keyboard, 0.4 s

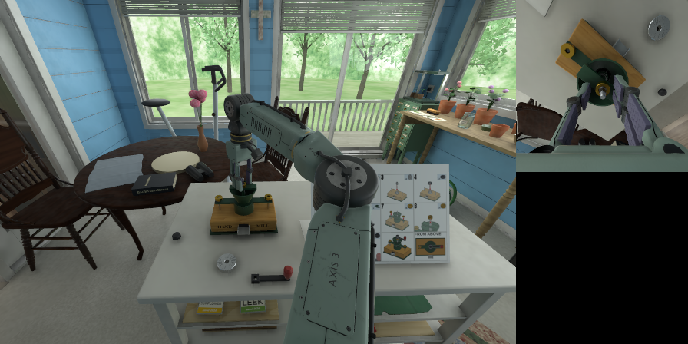R -50 370 581, 0 100 0, -75 0 -66, 38. Base. Camera 550, 0 50 87, 100 0 0

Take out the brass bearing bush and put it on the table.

> x38
